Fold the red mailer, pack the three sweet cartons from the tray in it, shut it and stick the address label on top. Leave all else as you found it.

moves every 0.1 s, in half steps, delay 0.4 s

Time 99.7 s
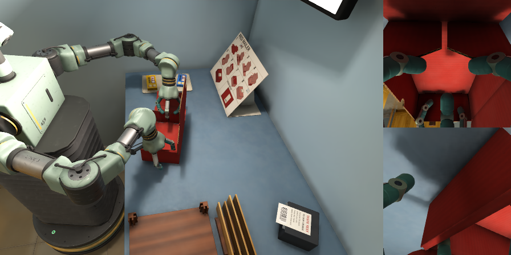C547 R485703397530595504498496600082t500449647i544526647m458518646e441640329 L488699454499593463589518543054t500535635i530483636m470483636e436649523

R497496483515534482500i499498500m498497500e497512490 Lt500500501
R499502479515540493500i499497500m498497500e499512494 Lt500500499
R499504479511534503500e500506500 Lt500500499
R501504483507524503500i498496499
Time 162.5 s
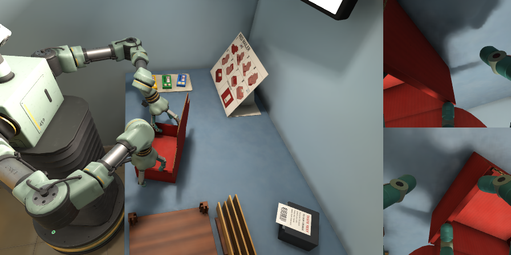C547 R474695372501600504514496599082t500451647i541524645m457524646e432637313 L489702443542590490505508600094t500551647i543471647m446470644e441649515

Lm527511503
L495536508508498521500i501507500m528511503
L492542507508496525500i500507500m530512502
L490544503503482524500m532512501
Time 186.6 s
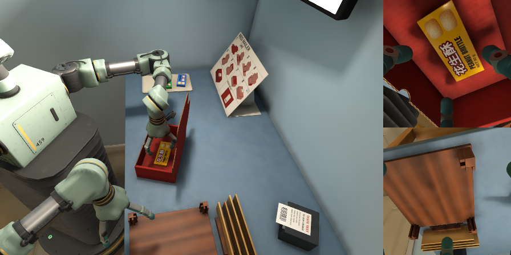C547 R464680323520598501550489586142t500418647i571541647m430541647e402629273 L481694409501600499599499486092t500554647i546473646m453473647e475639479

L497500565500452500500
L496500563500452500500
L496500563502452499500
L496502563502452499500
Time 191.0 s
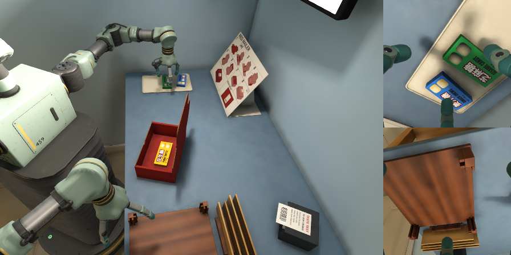C547 R465680323520598501550489586142t500418647i571541647m430541647e402630273 L483696529500600499402500521094t500555647i547473646m452472647e413645537

hold
hold
L497496499
hold
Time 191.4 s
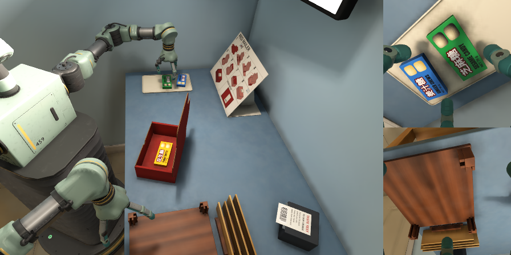C547 R465680323520598501550489586142t500418647i571541647m430541647e402630273 L483696538500600500400500497094t500555647i547473646m452472647e412645537

L497504499
L497540499500498500500
L497578499
L497594499
Re504502502 L497584499e506516499
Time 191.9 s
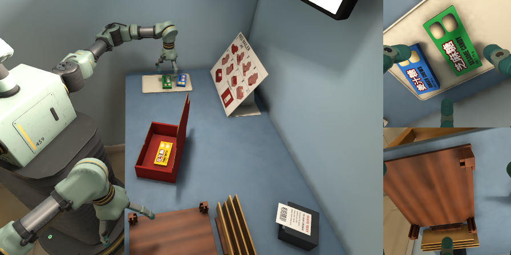C547 R465680323520598501550489586142t500418647i571541647m430541647e402630273 L483696541500600500401500489094t500555647i547473646m452472647e413645537

L497552499
hold
hold
Lt500496500i496502500m503502500
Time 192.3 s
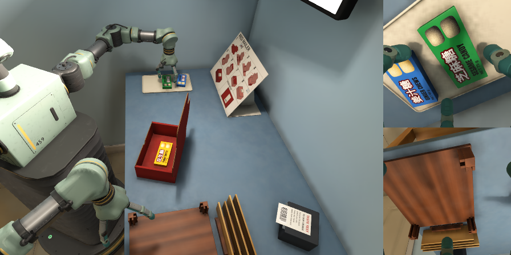C547 R465680323520598501550489586142t500418647i571541647m430541647e402630273 L483707541500600500401500489094t500555647i547473646m452472647e412646537

Lt500495500i495503500m504502500
hold
Lt500496500i496503500m504502500
Lt500496500i496503500m504503500
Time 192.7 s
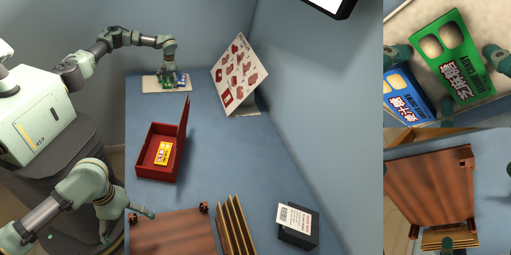C547 R465680323520598501550489586142t500418647i571541647m430541647e402630273 L483714541500600500401500489094t500555647i547473646m452472647e412647537

Lt500496500i496502500m504503500
Lt500495500i496502500m504503500
Lt500495500i496502500m504502500
Lt500495500i496502500m505502500
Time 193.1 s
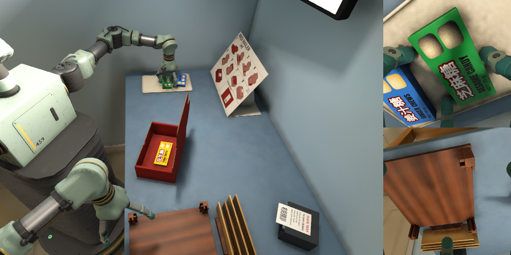C547 R465680323520598501550489586142t500418647i571541647m430541647e402630273 L483714541500600500401500489085t500550647i543475646m455474647e412647537

Lt500501500i500500501
Lt500501500i501500500m504503500
Lm504503500
Lm504503500
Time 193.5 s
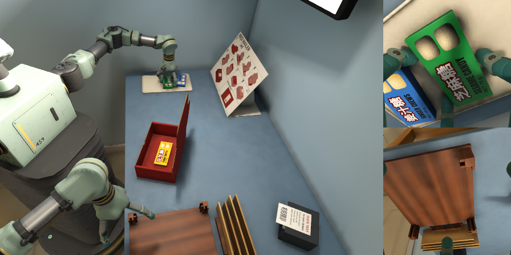C547 R465680323520598501550489586142t500418647i571541647m430541647e402630273 L483714541500600500401500489075t500545647i538478646m459477647e412647537

Lm504503500
Lm504503500
Lm504503500
Lt500497499i497502499m503502499
Lt500493499i492505499m506504499
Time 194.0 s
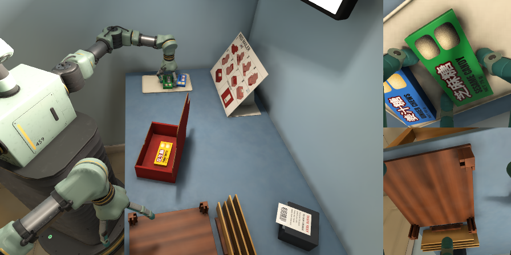C547 R465680323520598501550489586142t500418647i571541647m430541647e402630273 L483714541500600500401500489073t500546647i539478647m463478647e412647537

Lt500489498i488507498m510507497
Li490506498
L497492499t500488498i492506498m510508497
L497472499t500487498i495507499m507508498
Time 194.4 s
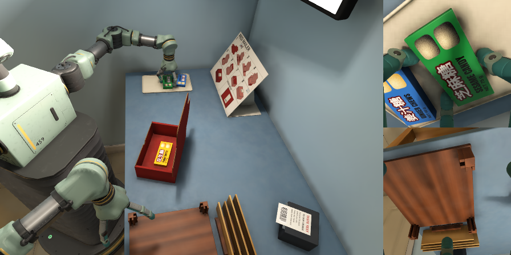C547 R465680323520598501550489586142t500418647i571541647m430541647e402630273 L483714541500600500401500489070t500546647i537479646m465479646e412647537

L497448499t500488498i496507499
L499430498t500489498m505509498
L497426495500502500500
L497434480500516500500i497508498m505510498
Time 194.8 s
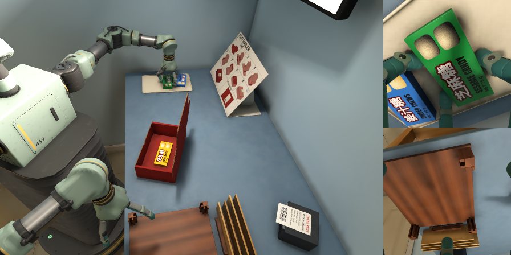C547 R465680323520598501550489586142t500418647i571541647m430541647e403630273 L483713541500600499401500489063t500545646i531480646m470480646e412647537

L499442463500530500500
L499450452500542500500
L498452447500546500500i498507499m504510498
L497454445500548500500
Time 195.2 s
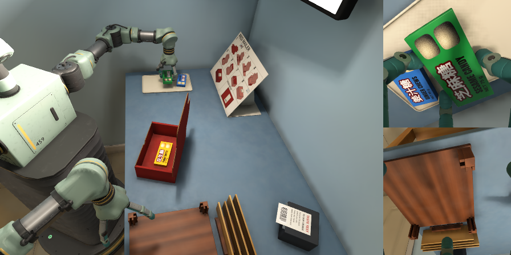C547 R465680323520598501550489586142t500418647i571541647m430541647e402630273 L483702540500600499400500491063t500545646i531480646m470480646e412646537

L497454445500548500500
L497454445500548500500i493505498m508506498
L497456445500548500500
L498462443500548500500
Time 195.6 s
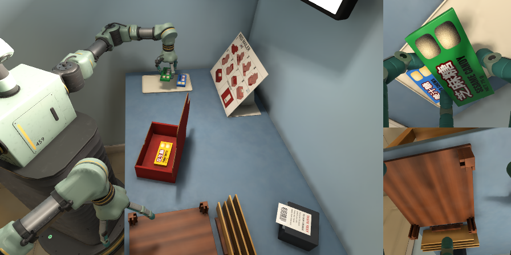C547 R465680323520598501550489586142t500418647i571541647m430541647e402630273 L483694532500600500401500517063t500546646i531481646m470481646e413644537

L499472440500548500500
L499482437500548500500
L497490434500546500500i496506499m505508498
L497494434500546500500
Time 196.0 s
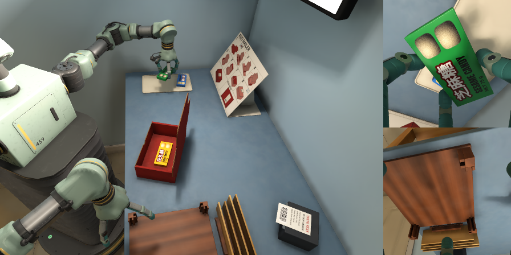C547 R465680323520598501550489586142t500418647i571541647m430541647e402630273 L483687523500600500410500544061t500545646i529480645m471480646e415643536

L498496431500548500500
L498496431500548500500
L498496431500548500500
L498496431500548500500i497507498m504509498
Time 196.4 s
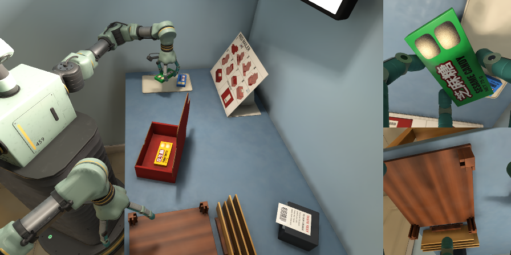C547 R465680323520598501550489586142t500418647i571541647m430541647e403630273 L483685512500600500426500567061t500545646i529480645m472480645e418643535

L498496431500548500500
L498496431500546500500
L498496431500546500500
L498496431500548500500
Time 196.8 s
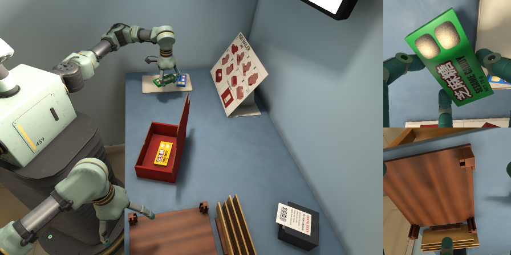C547 R465680323520598501550489586142t500418647i571541647m430541647e403630273 L483685502500600500445500584061t500545646i529480645m472480645e421643534

L498496431500548500500
L498496431500548500500
Re504502502 L498496431498546501500e545498475
L499496433498546501500i498507499m504509498
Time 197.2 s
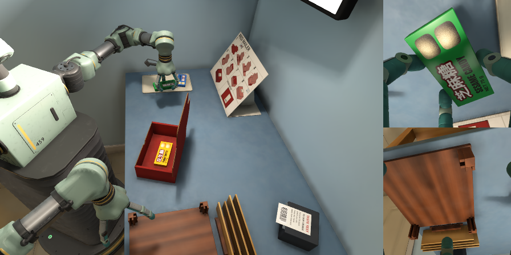C547 R465680323520598501550489586142t500418647i571541647m430541647e403630273 L482685489500600500474500597061t500545646i529481645m471481646e429644531

L499496433499548498500
L498496431499548498500
L498496431499548498500
L498496431500548500500
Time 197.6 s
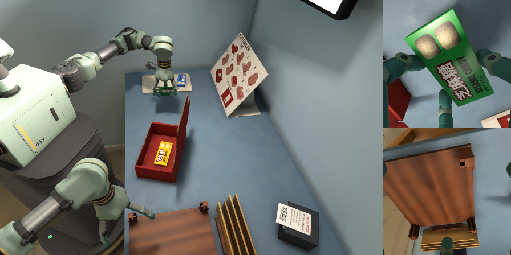C547 R465680323520598501550489586142t500418647i571541647m430541647e403630273 L482685477500600500502500600061t500545646i529481645m471481646e436644527

L498496431500548500500
L498496431500548500500
L498496431500546500500
L498496431500546500500i499507499m503510498
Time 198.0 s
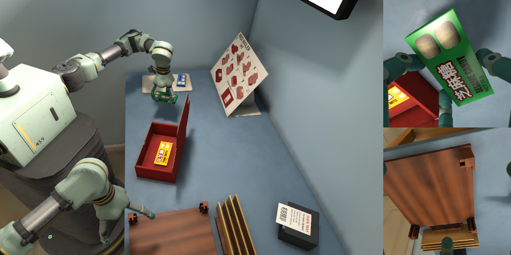C547 R465680323520598501550489586142t500418647i571541647m430541647e403630273 L482685467500600500527500596061t500545646i529481645m471481646e442644523

L498498431500546500500
L498498431500548500500
L496496432499548498500
L496496432499548498500
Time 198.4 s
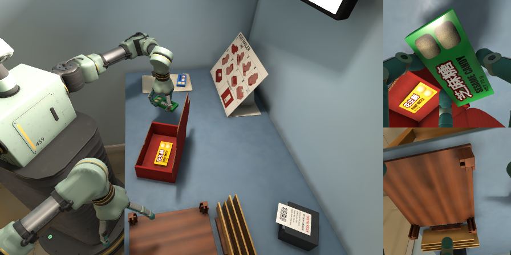C547 R465680323520598501550489586142t500418647i571541647m430541647e403630273 L482685454500600500555500583061t500546646i529481645m471481646e452644515

L496496432499548498500
L498496431500548500500
L499496433500548500500
L499498433500546500500
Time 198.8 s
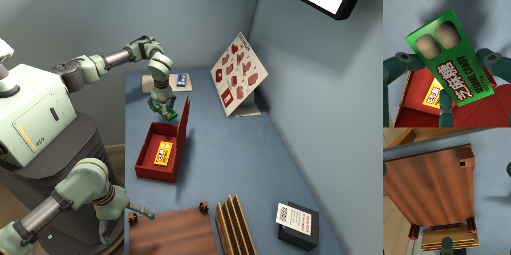C547 R465680323520598501550489586142t500418647i571541647m430541647e403630273 L482685444500600500574500567061t500546646i530481645m471481646e458643509

L499500433500546500500
L499504433500546500500
L499506433499548498500
L497508434499548498500
